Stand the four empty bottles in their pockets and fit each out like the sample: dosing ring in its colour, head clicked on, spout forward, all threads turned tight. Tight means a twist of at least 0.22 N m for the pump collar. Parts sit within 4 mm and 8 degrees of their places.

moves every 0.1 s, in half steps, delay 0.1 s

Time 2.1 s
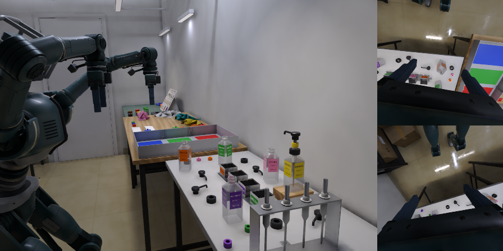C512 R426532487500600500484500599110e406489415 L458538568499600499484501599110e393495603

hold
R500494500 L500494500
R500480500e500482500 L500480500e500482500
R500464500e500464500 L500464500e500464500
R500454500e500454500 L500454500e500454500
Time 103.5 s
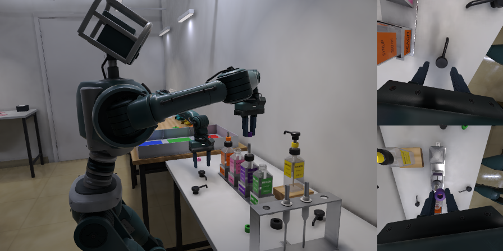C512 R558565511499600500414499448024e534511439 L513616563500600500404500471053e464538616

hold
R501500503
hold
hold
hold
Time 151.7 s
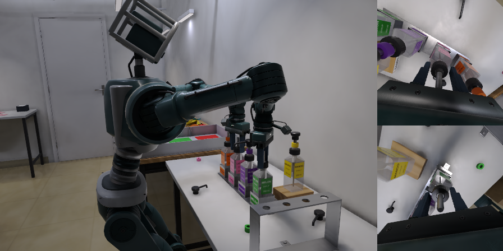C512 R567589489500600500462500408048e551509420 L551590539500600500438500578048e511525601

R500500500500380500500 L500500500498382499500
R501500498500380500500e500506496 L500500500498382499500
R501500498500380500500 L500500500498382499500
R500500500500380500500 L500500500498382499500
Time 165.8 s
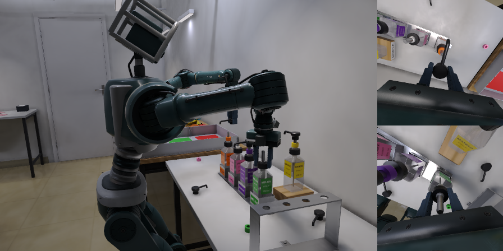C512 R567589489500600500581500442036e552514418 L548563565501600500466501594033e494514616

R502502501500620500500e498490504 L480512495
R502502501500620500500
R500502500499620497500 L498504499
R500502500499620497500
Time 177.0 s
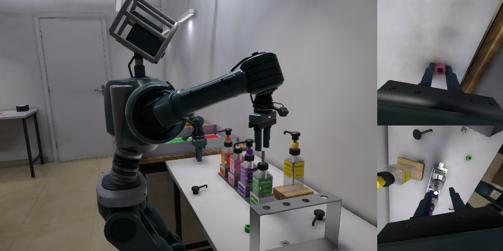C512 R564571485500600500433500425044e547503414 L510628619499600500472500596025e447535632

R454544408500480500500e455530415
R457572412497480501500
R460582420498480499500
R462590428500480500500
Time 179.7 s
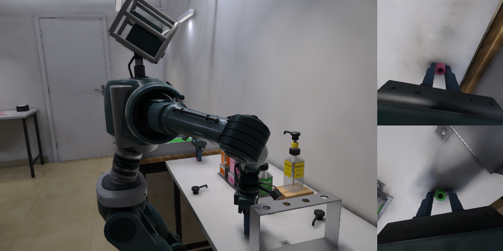C512 R546627450499600500466500406032e532534387 L510627619500600500472500596024e446535632

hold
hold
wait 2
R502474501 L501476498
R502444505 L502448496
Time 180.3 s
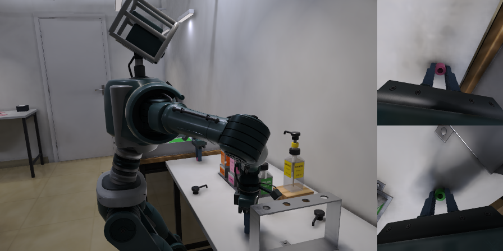C512 R546627450499600500466500406024e532534387 L510627619500600500472500596024e446535632

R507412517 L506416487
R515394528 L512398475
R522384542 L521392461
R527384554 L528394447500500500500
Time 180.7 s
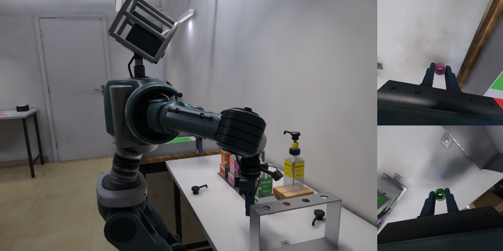C512 R548611453500600500466500406024e529530385 L511612616500600500472500596025e442533632

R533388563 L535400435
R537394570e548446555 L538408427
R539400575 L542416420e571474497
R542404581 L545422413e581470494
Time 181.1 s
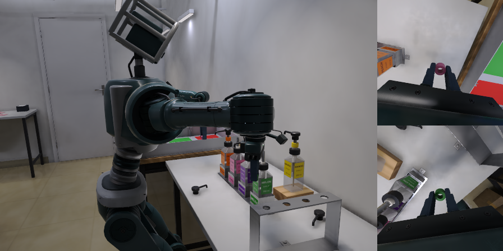C512 R555587465500600500466499406024e537521393 L518590604500600501472499596024e449530633

R543412584 L547430410e589466486
R541424579 L546436407
R533450563 L550440404
R522476545 L551444398498500499500
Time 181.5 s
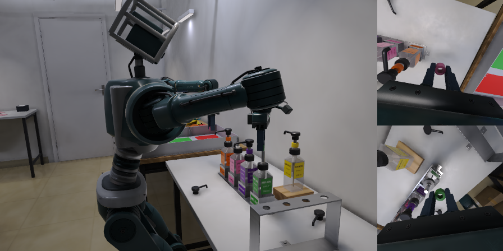C512 R564568483499600499466499406024e547510409 L528575585499600501472499596024e468523630

R513494524503500499500 L551452398
R506498510 L554458395
L554468395e591468434
R502500501 L555476393
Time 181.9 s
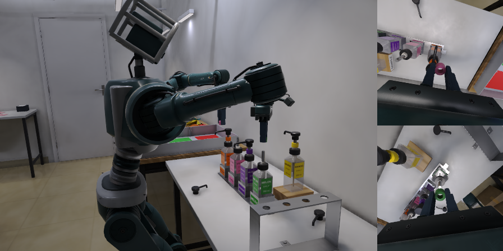C512 R567565489500600500466500406024e549509415 L539564564499600501472499596024e490516619

R500500500 L550490400
L545504410
L532518440
L517524470
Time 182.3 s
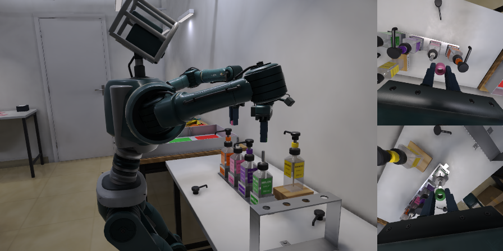C512 R567565489500600500466500406024e549509416 L550562543499600501472499596024e507512603

L507520490
L502510496
hold
hold
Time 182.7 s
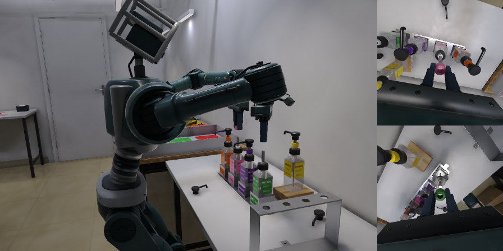C512 R567565489500600500466500406024e549509415 L552565538500600500472499596024e510514600

hold
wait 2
R500518500 L501518503
R500534500 L500534504
R500540500 L501540503
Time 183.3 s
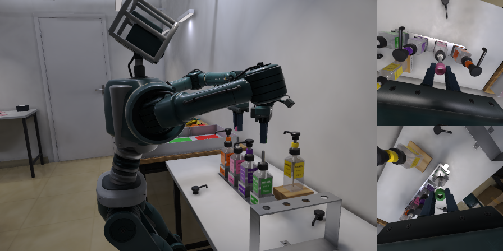C512 R567567489500600500466500406024e549509415 L552568539500600500472499596024e510515600

R500534500 L502532501
R500530500 L500528500
R500528500 L500528500
R500536500 L499536502
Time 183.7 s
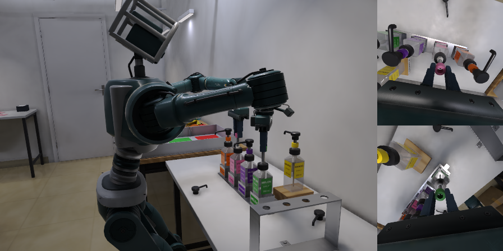C512 R567575489500600500466500406024e550512415 L552575539500600500472499596024e510518601

R500544500 L500544500
R500540500 L500540500e503514499
R500528500 L500528500e499504502
R500514500 L500512500e499502502
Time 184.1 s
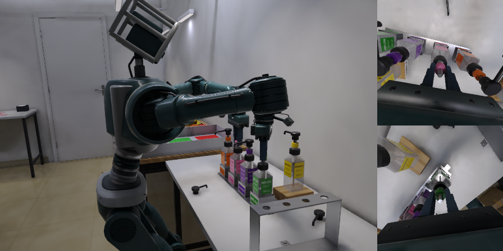C512 R567583489500600500466500406024e551516416 L552583539499600500472499596024e511522601

L500504500
hold
hold
R500500500500500500515 L500500500500500500515
hold
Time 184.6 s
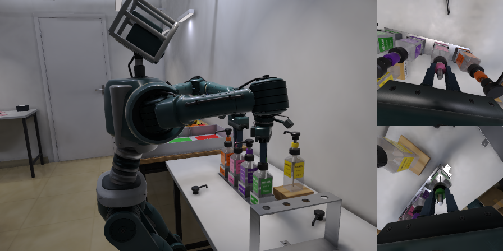C512 R567584489500600500466500406024e551517416 L552584539500600500472500596024e511522601

hold
hold
R500496500 L500498500
R500478500 L500482500
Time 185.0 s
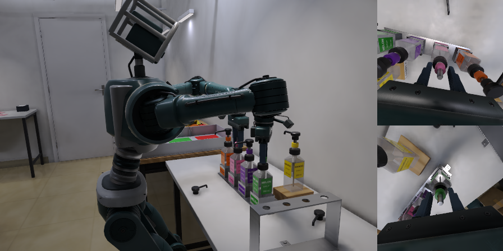C512 R567584489500600500466500406039e551517416 L552584539500600500472499596039e511522601

R504458497 L498462499500500500514
R520454487 L487448494500496500500
R541470476 L469454487500492500500
R565514463500498500500 L445494475500482500500
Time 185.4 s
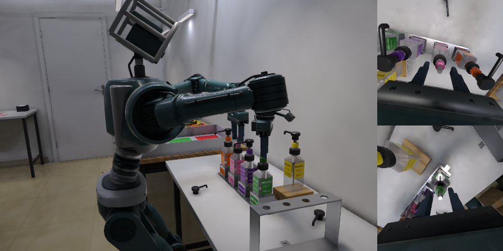C512 R569577488500600500466500406039e550514415 L551577539500600500471500596053e510519601

R579558452499488502514 L426542465500470500500
R585582451499452502500 L419568464500466500500
R585586451500416500500e506542501 L419574464498466499500
R579588452501400498500e506538505 L421574465497464501500
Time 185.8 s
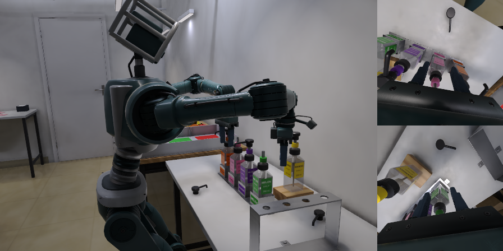C512 R584585479499600500481500402053e550520413 L537582532500600501454499589053e510521602

R577588453501398498500 L424574464497464501500e515532483
R573590456501400498500 L426576465500466500500
R569588460501404498500 L426578465500466500500
R553572470501430498500 L428576469498466499500
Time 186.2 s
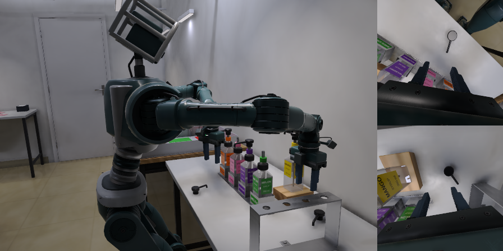C512 R601604470499600500550500414053e552529415 L520598525500600500433500574053e513528598

R534552481501462498500 L436572472498468499500
R518530491501484498500 L451560478499478502500
R508514497 L470546485499490502500
L487526494500496500500
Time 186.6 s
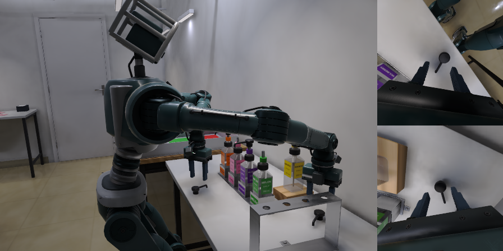C512 R609616465500600500577500436053e554536420 L507613519500600500419499558053e516540591

R499500502500500500500
hold
R500500500
L500500500
hold
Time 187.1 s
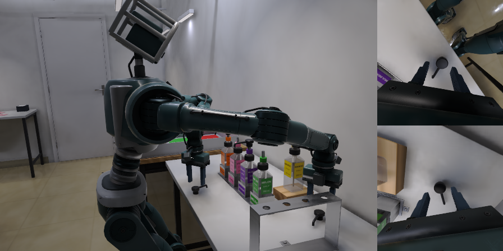C512 R609616465500600500577500436053e554536420 L505616518500600500418499557053e517543590

hold
R499524502 L496522504
R501546503500498500500 L492546507500502500500
R501556503 L493554505
R501546503 L497544501
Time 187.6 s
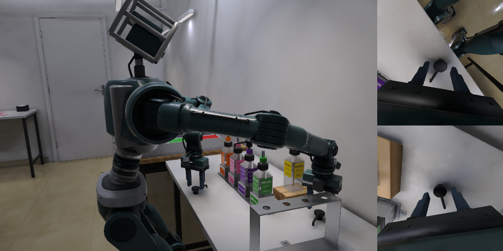C512 R609622465500600500578500437053e554539421 L504622519499600500418499557053e516546590

R500528500 L500526500
L500510500
R500500500
R500500500500500500460 L500500500500500500460
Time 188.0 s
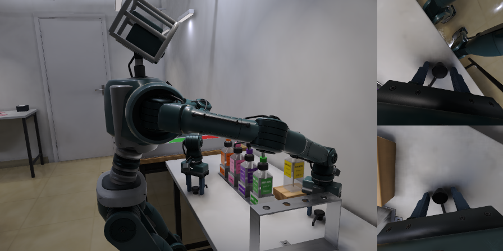C512 R609627465500600500578500437053e554542423 L504627519499600500418499558053e515549590

R500500500500500500460 L500500500500500500460
R500500500500500500460 L500500500500500500460
R500500500500500500460
R500500500500500500466
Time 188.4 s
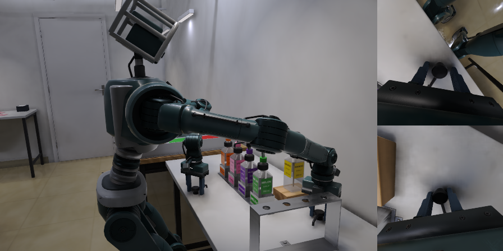C512 R609627465500600500578500437034e554542423 L504627519499600500418499558053e515549590

hold
L500498500500500500460
L500498500500500500460
hold
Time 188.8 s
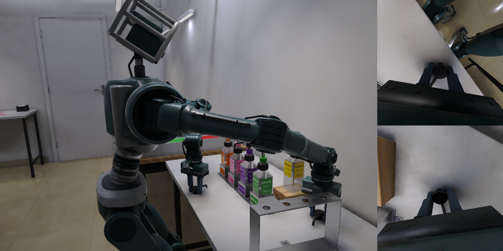C512 R609627465500600500578500437033e554543423 L504627519499600500418499558033e515549590

hold
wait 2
R497478501 L504478502500492500500
R495454502 L507454504500480500500
R484426510 L515436505498454499500
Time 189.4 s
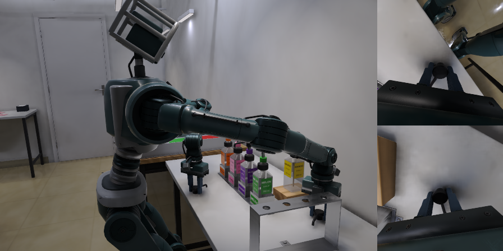C512 R609626466500600500578500437033e554542423 L504626519499600500417499556033e515548590

R470412516 L524428510498430499500e493470523
R458402526500504500500 L535424515500414500500e492468525
R449402531499510502500 L540426518500412500500e490470524
R441404533499522502500 L546428520500410500500e489468526
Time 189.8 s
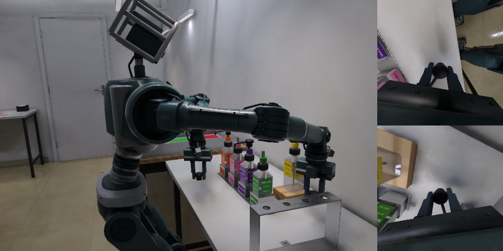C512 R603608469500600500577500436033e553532416 L509611521500600500401500513033e514542595

R437406536499534502500e490448484 L549430522500410500500e490468520
R435408537500538500500 L550432520500410500500e492466516
R432410538499540502500 L552432521498410499500
R431412540499540502500 L554434522498410499500
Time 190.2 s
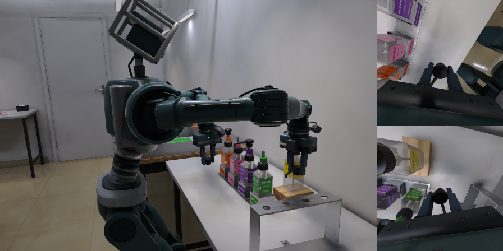C512 R590588476501600500562500422033e550521412 L519596526500600500414500449033e512535600

R430416541499538502500 L554436522500410500500
R430424541499536502500 L556438523500410500500
R432434538500534500500 L557438524500410500500
R446454531502522501500 L559440525500410500500
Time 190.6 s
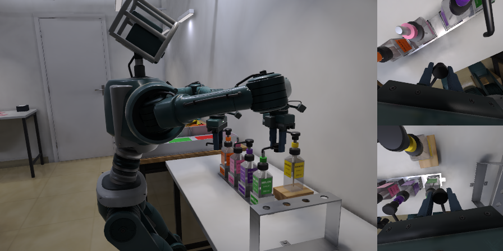C512 R576570484500600500538500407033e549513413 L531582530500600500464500407033e510529602

R465478521 L560442523500410500500
R481492511499502502500 L560446523500414500500
R491498504 L557450524501420498500e502466492
L547466521501446498500e501472494
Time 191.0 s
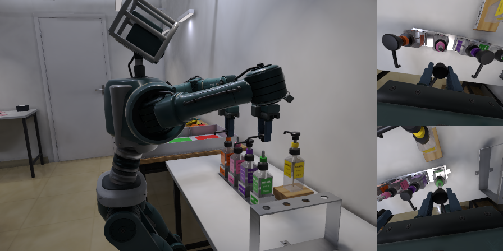C512 R567564489500600500528500404033e549509415 L544569535499600500528500404033e510522602

L537482516500474500500
L524494510500492500500
L512498504
L504498502501500498500
